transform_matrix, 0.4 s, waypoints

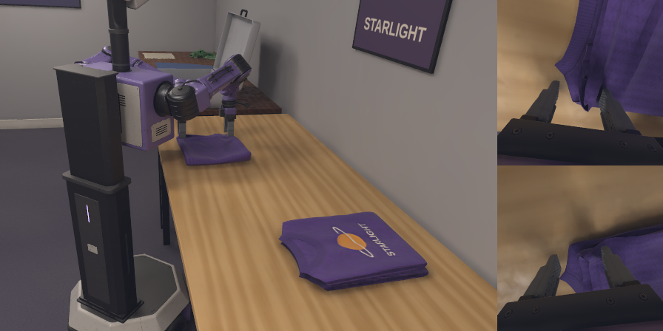R 582 -157 825, -7 -7 -100, -74 -66 9, 65. L 429 11 825, -8 -6 -99, -74 -66 10, 64. Base. Camera -1027 -994 1494, 83 37 -42, 43 -90 6
right matrix: 0.666 -0.743 -0.065 0.582 -0.746 -0.663 -0.066 -0.157 0.006 0.093 -0.996 0.825; gripper: 0.065
left matrix: 0.668 -0.740 -0.079 0.429 -0.744 -0.665 -0.065 0.011 -0.005 0.102 -0.995 0.825; gripper: 0.064
base: 0.000 0.000 0.000

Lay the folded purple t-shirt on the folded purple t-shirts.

right matrix: 0.666 -0.742 -0.073 0.582 -0.746 -0.663 -0.070 -0.157 0.003 0.101 -0.995 0.824
left matrix: 0.668 -0.740 -0.078 0.429 -0.745 -0.664 -0.066 0.011 -0.003 0.102 -0.995 0.823
